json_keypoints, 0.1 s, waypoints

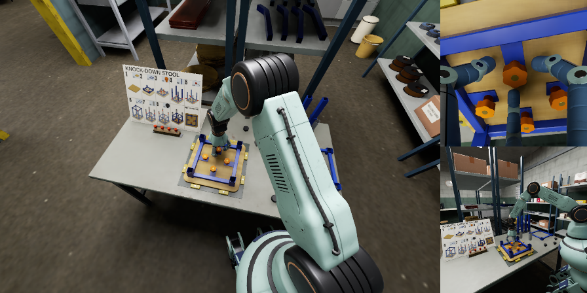R 494 107 51, 0 1 -100, -91 -41 0, 50, tips 0 -33 146, 29 16 146, -28 17 147. Base. Camera 42 195 783, 54 -12 -84, -21 -98 0
{"arm": {"points": [494.4, 106.0, 170.8, 526.2, 121.6, 50.9, 462.2, 92.9, 50.7], "thumb": [0.0, -33.2, 146.5], "index": [28.9, 16.1, 146.3], "middle": [-28.4, 16.7, 146.7]}, "base": [0.0, 0.0, 0.000]}

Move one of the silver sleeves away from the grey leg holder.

{"arm": {"points": [494.4, 106.0, 180.8, 526.5, 121.8, 60.9, 461.9, 92.8, 60.7], "thumb": [0.0, -33.4, 146.3], "index": [28.4, 16.3, 146.1], "middle": [-28.2, 16.4, 146.8]}, "base": [-0.4, 0.0, 0.000]}
